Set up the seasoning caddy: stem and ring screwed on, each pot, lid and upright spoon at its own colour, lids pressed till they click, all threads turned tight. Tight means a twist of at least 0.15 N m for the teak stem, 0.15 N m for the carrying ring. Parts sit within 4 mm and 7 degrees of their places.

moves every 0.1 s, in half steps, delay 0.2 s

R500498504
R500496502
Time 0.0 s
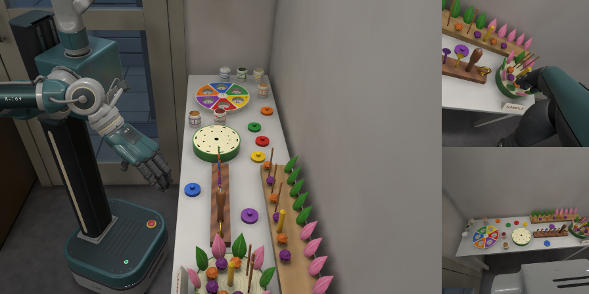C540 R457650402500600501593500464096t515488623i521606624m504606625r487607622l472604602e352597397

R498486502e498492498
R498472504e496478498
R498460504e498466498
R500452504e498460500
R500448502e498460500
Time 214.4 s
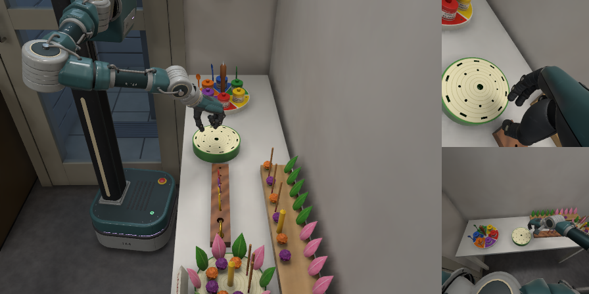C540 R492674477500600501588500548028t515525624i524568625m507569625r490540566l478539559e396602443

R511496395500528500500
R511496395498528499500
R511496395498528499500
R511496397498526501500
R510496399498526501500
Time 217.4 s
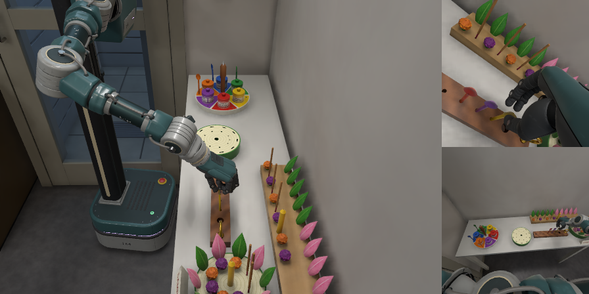C540 R501685424500600500600500503008t515534624i524557626m507557625r490540566l478539559e404606443

Rt500504500m500496500
Rt500502499i499498499m500499499
Rt501509497i498496498m499497498r500500498l501500499
Rt502514494i498494497m499494496r500500497l501500497
Rt502515494m499493496
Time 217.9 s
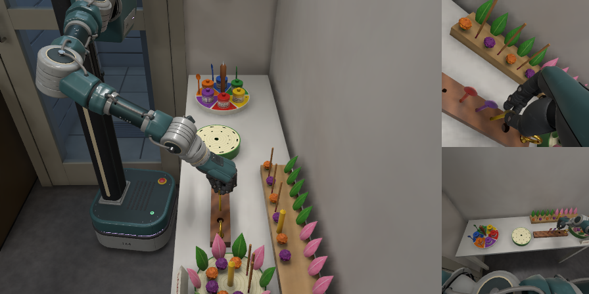C540 R501685424500600500600500503001t515536625i524551626m507553625r490540566l478539559e404606443

Rt502515495i498493497m499492496r500500497
R499496504r500500497l501500498
R499486504l501501498
R499474502r500500497l500501498
R498458501
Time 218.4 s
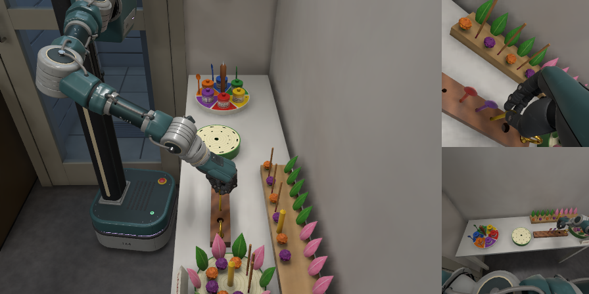C540 R501684424499600500600501503000t515539624i523551625m506552625r490540561l479540555e404606443

R497448503r500501497l500500498
R497452503
R499466504l500501498
R499482504
Rt501514495r500501499
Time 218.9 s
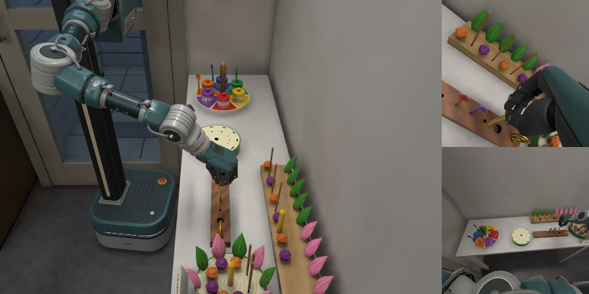C540 R501674424500600500600500503000t515539624i523551625m506552625r490540558l479540553e401604443

hold
hold
R498476501r499501499l500501499
R497454503
R499428504
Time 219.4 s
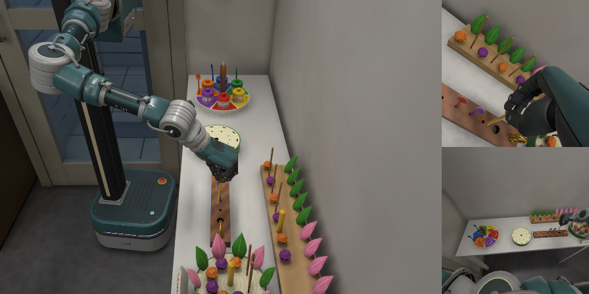C540 R501671423499600500600501503000t514539624i523551625m506552625r490542557l478542551e400603443

R501414511
R506414537
R510426565
R515452592
R518476605
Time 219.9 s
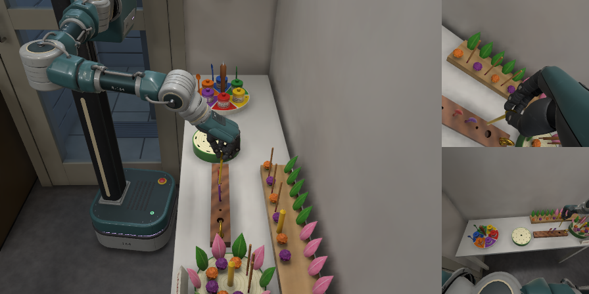C540 R502653428500600500600500503000t514539624i523551625m506552625r490542556l478542551e398602443

R520496612502500499500
R520504612
R518508611
R520508612
R520508612501500498500
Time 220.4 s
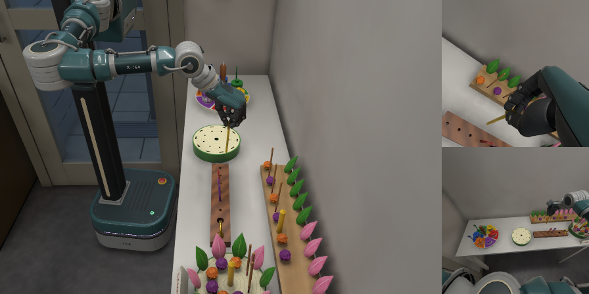C540 R507649456500600501600500503000t514539624i523551625m506552625r490542556l478542551e400602443

R520508612e549506502
R518510611e559506506
R520508612e564508508
R518510611
R518508611501500498500
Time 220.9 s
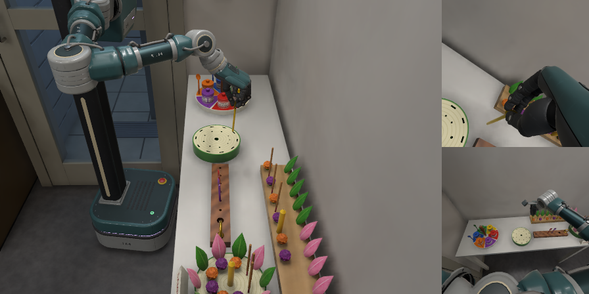C540 R512652485501600501600499503000t514539624i523551625m506552625r490542556l478542551e413604444

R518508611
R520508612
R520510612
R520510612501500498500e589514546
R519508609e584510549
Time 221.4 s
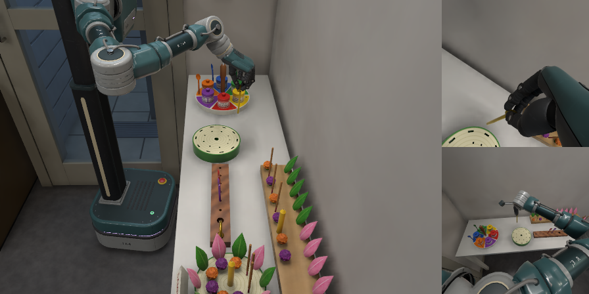C540 R517654514501600501600499503000t514539624i523551625m506552625r490542556l478542551e434609450

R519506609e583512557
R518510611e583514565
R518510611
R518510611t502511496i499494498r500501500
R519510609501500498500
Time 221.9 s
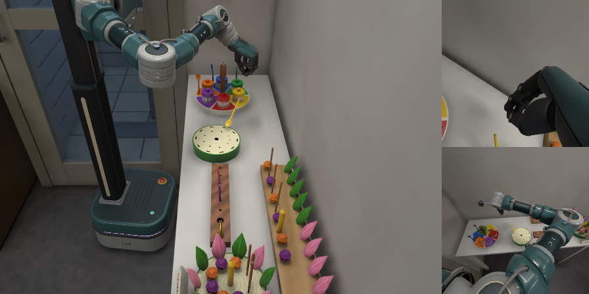C540 R523658546502600501600498503000t515542623i523550625m505549624r490542556l478542551e462613469

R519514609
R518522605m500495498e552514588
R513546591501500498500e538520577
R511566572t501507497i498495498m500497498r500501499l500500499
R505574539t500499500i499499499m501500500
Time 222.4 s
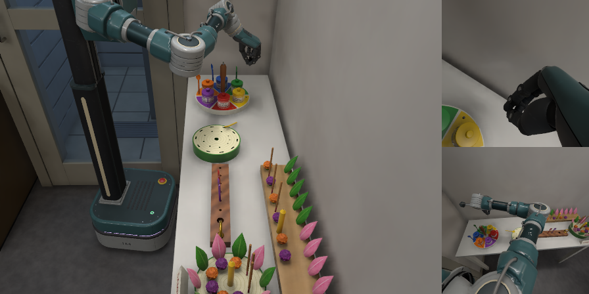C540 R528664574502600501600498503000t515543623i524549625m506549624r490543556l478542551e477618492

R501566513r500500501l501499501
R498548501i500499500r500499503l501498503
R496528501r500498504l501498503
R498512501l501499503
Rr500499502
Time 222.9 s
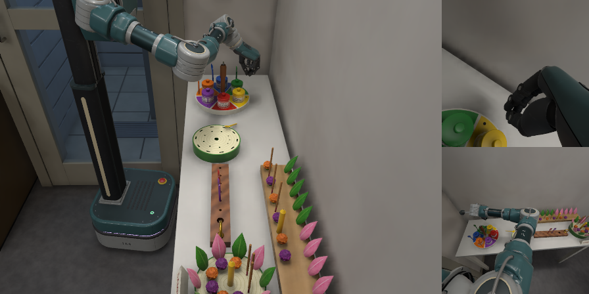C540 R528679579503600502600497503000t515540623i524550625m507550624r490542558l478541553e477626497

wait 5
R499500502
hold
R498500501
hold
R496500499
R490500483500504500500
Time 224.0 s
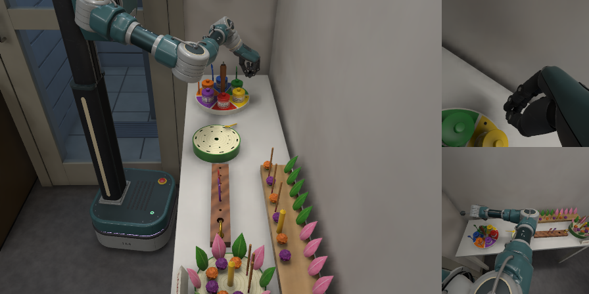C540 R529679579503600502600497503000t515540623i524550625m507550624r490541560l479540554e476626497

R484500462500506500500
R476498437500510500500e476494447
R469498418499514502500e467490434
R465498405499516502500e457490425
R462500400499516502500e447492422
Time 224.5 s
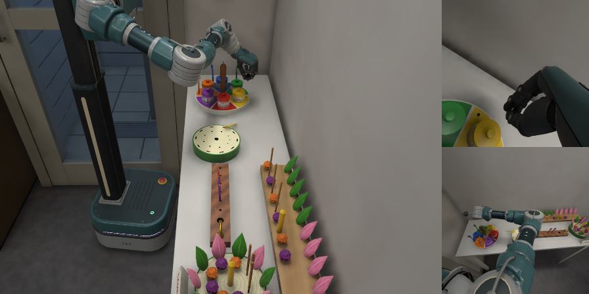C540 R525679568503600502600497497000t515540623i524549625m507550624r490541560l479540554e471626486

R461500397499518502500e441490423
R461500397499518502500e436488426
R461500397498518501500e431486428
R461500397498516501500e426484433
R461500397499516502500e420482438
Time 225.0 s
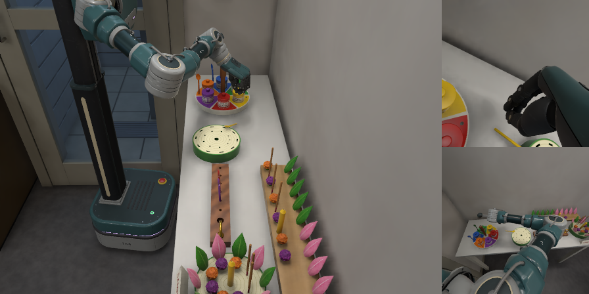C540 R516680541502600501598499482000t515540623i524549625m507550624r490541560l479540554e455623466

R461500395499518502500e417476441
R461500395499518502500
R461500397498516501500
R464502408498514501500
R470506423499514502500
